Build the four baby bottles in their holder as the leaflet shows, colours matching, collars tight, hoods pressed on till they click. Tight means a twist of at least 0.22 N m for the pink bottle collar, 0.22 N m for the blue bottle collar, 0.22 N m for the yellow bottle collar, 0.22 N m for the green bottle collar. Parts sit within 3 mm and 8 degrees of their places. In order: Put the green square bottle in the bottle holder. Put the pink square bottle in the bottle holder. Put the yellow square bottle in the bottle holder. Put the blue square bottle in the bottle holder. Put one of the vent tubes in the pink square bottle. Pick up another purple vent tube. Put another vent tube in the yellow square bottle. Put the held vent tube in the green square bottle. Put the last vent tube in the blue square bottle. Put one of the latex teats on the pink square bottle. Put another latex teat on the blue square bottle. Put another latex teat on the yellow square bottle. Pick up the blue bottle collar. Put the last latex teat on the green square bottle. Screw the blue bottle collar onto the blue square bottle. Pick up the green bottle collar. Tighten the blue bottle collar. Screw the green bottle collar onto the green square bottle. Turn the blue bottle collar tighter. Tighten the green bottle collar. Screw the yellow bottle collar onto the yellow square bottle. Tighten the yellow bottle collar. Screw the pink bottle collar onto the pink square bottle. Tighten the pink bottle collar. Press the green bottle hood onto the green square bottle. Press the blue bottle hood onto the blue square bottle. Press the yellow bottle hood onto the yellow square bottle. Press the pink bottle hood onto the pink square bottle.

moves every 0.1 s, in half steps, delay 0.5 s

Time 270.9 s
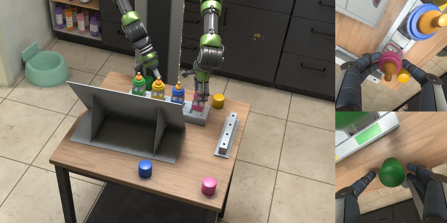C543 R491817643500600500422500563065t500458645i512541647m488541647e446723726 L543794597499600496490503599041t500529644i512472647m488470647e550698658

L504500502498644496500
L502500500496644496500
L502500500496644496500
L502498500496644496500
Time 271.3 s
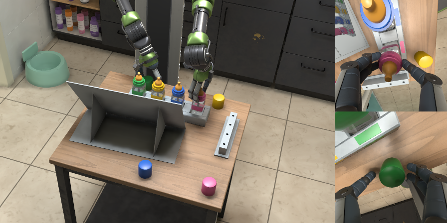C543 R491817643500600500422500563065t500458645i512541647m488541647e446723726 L543794597497600498569504573041t500529644i512472647m488470647e545700661

L502498500496644496500
L502498498496642498500
L500498498496634498500
L500498498496626500500
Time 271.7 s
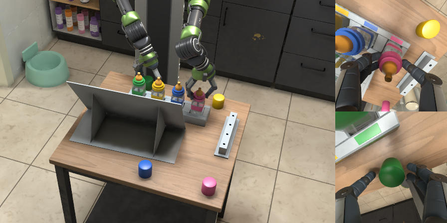C543 R491817643500600500422500563065t500458645i512541647m488541647e446723726 L543795597496600501600504496041t500529644i512472647m488470647e544710676

L500498498494598500500
L502496498494558500500
hold
hold
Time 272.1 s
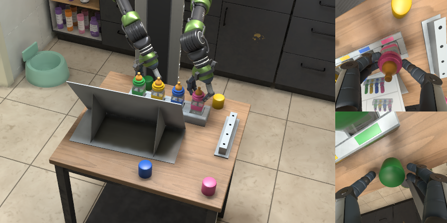C543 R491817643500600500422500563065t500458645i512541647m488541647e446723726 L543795597498600504563504422041t500529644i512472647m488470647e547717690

hold
L500498500
Lt500488497i500510498m500511498
Lt500501500i500501500m500501500
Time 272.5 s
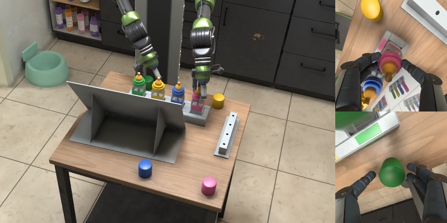C543 R491817643500600500422500563065t500458645i512541647m488541647e446723726 L543795596499600503515503401041t500529644i512472647m488470647e550719696

L500498500498498498500t500501500i500499500m500499500
L500498500498496498500t500502500i500497500m500497500
L500500502500494500500t500503500i500496500m500496500
L498500502500492500500t500506500i500493500m500494500
L500498504500478500500m500496500
L500496502500454500500i500496500m500498500
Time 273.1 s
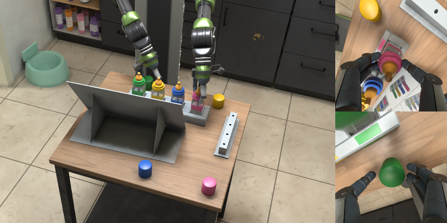C543 R491817643500600500422500563065t500458645i512541647m488541647e446723726 L543795596499600503514503401043t500530645i512471647m488469647e550719696

L500496502500426500500
L500498502500402500500
L500498502500386498500
L500496500498378498500t500501501
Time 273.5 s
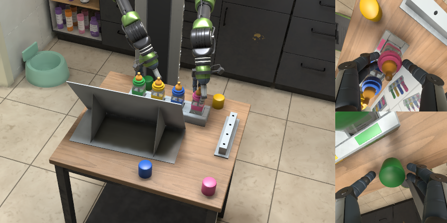C543 R491817643500600500422500563065t500458645i512541647m488541647e446723726 L543795596499600502517502401051t500534645i512467647m488465647e550719696

L500496500498376498500
L500496502500376498500
L500498504500376500500
L500498504500376500500
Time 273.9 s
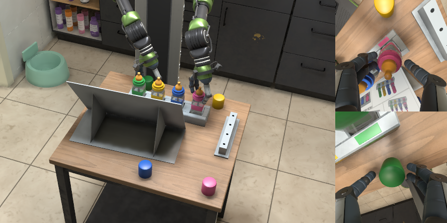C543 R491817643500600500422500563065t500458645i512541647m488541647e446723726 L544794596498600502552503414057t500537645i512463647m488463647e548718693

L500498504502376500500
L500496504502376500500
L500496504502376502500
L500496504502376502500
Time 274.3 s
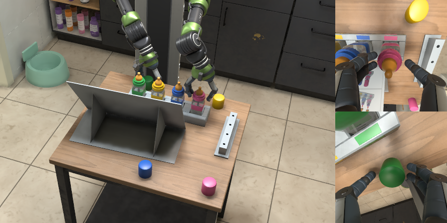C543 R491817643500600500422500563065t500458645i512541647m488541647e446723726 L544794596498600500596502471058t500538646i512463647m488463647e545714683

L500496504502398500500
L500496504502438500500
hold
L500496504
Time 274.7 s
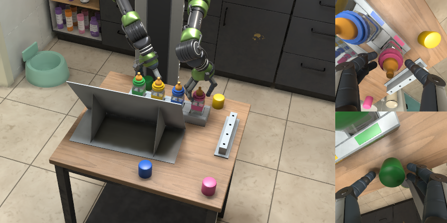C543 R491817643500600500422500563065t500458645i512541647m488541647e446723726 L544795596498600498590503544058t500538646i512463647m488463647e543706669

R498498502
hold
L498498504t500495500i500505500m500505500
L498498506
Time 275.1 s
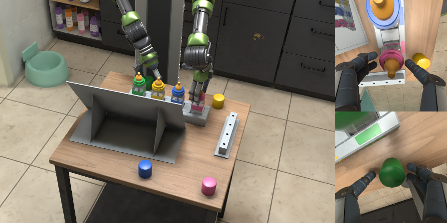C543 R491817643500600500422500563065t500458645i512541647m488541647e446723726 L544794596500600498548502588058t500538646i512463647m488463647e544698659

L498498506500504500500t500495500i500505500m500505500
L500498506500506500500t500494500i500505500m500505500
L500498504500522500500t500494500i500505500m500505500
L500498504500546500500t500499500i500501500m500505500
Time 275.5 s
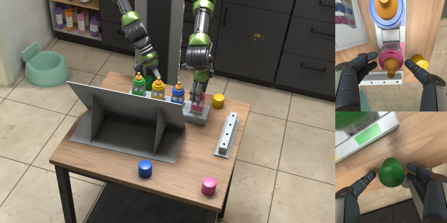C543 R491817643500600500422500563065t500458645i512541647m488541647e446723726 L544794597499600498546502589058t500538646i512463647m488463647e545697658

L500498502498574500500t500495498i500504499m500503499
L500498502498598500500t500485496i500511498m500510498
L500498502500612500500t500476492i500518495m500516496
L500498502500620498500t500475491i500521494m500518495
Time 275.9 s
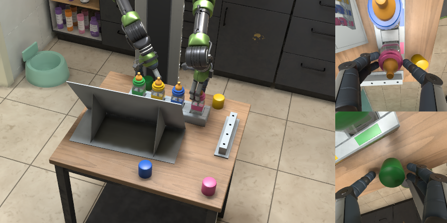C543 R491817643500600500422500563065t500458645i512541647m488541647e446723726 L544794597499600498548502588046t500532646i512469647m488469647e545698659

L502498504500606498500t500475491i500522493m500519494
L500498504500580498500
L502498502498556498500i500523494
L500498502498544498500t500476492m500519495
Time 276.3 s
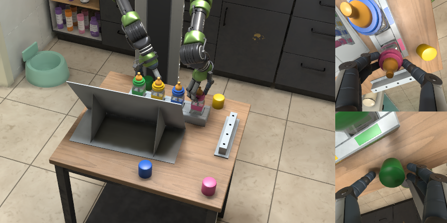C543 R491817643500600500422500563065t500458645i512541647m488541647e446723726 L543795597498600498582503558043t500529645i512469647m488471647e543703665

L500500502498540498500
L500498502500538500500
L500498502500538500500
L500498502500538500500
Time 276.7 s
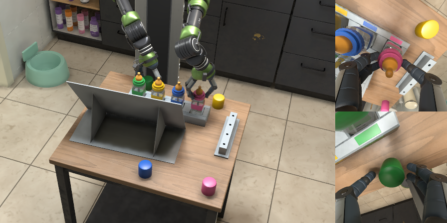C543 R491817643500600500422500563065t500458645i512541647m488541647e446723726 L543794597497600500600503503041t500528645i512469647m488471646e543710676

L500498502498540498500
L500498502498540498500
L500498502498538498500
L502498502500538500500
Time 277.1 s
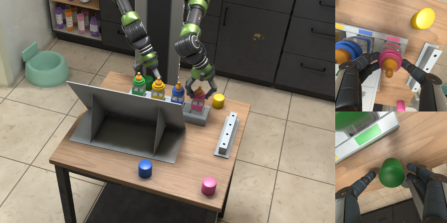C543 R491817643500600500422500563065t500458645i512541647m488541647e446723726 L543795597497600501598503479041t500528645i512469647m488471646e544713681

L502498500500538500500
L502498500500540500500
L500498502498540500500
L500498502498540498500
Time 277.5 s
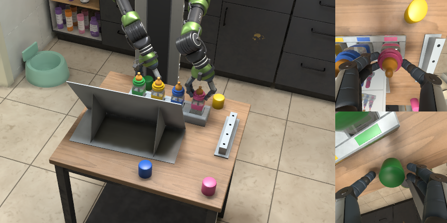C543 R491817643500600500422500563065t500458645i512541647m488541647e446723726 L543795597498600501590502457041t500528645i512469647m488471646e545715685

L500498502498536498500
L502498502500528498500
L502498502500520500500
L502498502498516500500
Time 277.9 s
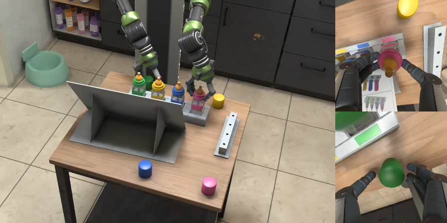C543 R491817643500600500422500563065t500458645i512541647m488541647e446723726 L543795597498600502578503438041t500528645i512469647m488472646e546717689

L500498502500496500500
hold
hold
hold
